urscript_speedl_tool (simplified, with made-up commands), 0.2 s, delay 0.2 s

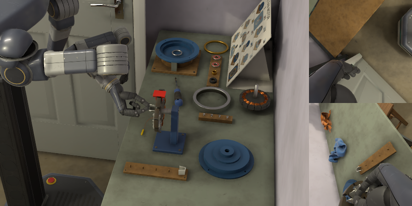R -30 1091 1385, 98 6 -18, -17 70 -69, 0, tips 16 40 122, 17 51 123, 6 44 73, -10 40 65, -21 39 58. L -205 1340 1938, -67 68 31, -68 -72 12, 96, tips 15 12 123, 21 -106 124, 4 -106 125, -12 -107 122, -28 -104 102. Base. Camera 2082, 0 61 79, 100 0 0

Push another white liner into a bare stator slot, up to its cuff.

right: speedl(in_tool([0.000, 0.001, 0.002, 0.00, 0.00, 0.00]), a=5)
right: rq_move(255)
right: set_thumb([0.000, -0.008, 0.004])
right: set_index([-0.001, 0.008, 0.005])
right: set_middle([0.000, 0.000, -0.007])
right: set_ring([0.000, 0.000, -0.011])
right: set_little([-0.004, 0.000, -0.008])
left: speedl(in_tool([0.000, 0.000, 0.000, 0.00, 0.00, 0.00]), a=5)
left: rq_move(0)
left: set_thumb([0.000, 0.000, 0.000])
left: set_index([0.000, 0.000, 0.000])
left: set_middle([0.000, 0.000, 0.000])
left: set_ring([0.000, 0.000, 0.000])
left: set_little([0.000, 0.000, 0.000])
set_base([0.000, 0.000, 0.00])
